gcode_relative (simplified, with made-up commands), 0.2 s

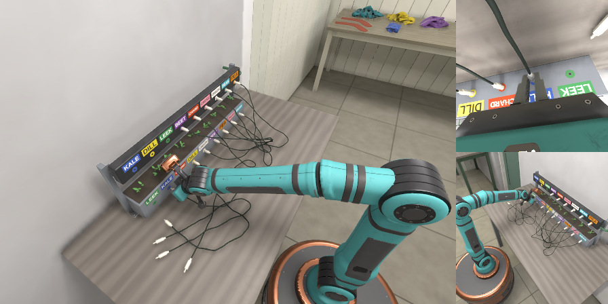R 682 309 50, 65 20 -74, -29 96 0, 12. Camera 128 497 833, 53 -45 -72, -66 -75 -2

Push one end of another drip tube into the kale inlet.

G91 G1 X2.5 Y0.6 Z-1.3 A0.0 B0.0 C0.0 S0.0
